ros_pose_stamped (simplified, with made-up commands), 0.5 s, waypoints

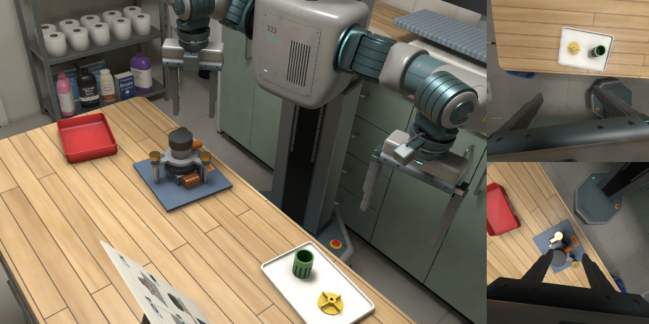R 504 -3 183, 0 0 -100, -58 81 0, 72. L 500 519 168, 0 0 -100, 0 -100 0, 128. Camera 1188 658 777, -63 -47 -62, -63 78 5
right_pose: {position: {x: 0.5038, y: -0.0028, z: 0.1835}, orientation: {x: 0.307, y: -0.952, z: 0.002, w: 0.001}}
right_gripper: {position: 0.0724}
left_pose: {position: {x: 0.5002, y: 0.5193, z: 0.1678}, orientation: {x: 1.000, y: 0.000, z: 0.001, w: 0.002}}
left_gripper: {position: 0.1280}

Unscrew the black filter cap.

right_pose: {position: {x: 0.5336, y: -0.0065, z: 0.1693}, orientation: {x: -0.326, y: -0.945, z: 0.004, w: 0.001}}
left_pose: {position: {x: 0.5003, y: 0.5194, z: 0.1678}, orientation: {x: 1.000, y: 0.000, z: 0.001, w: 0.003}}
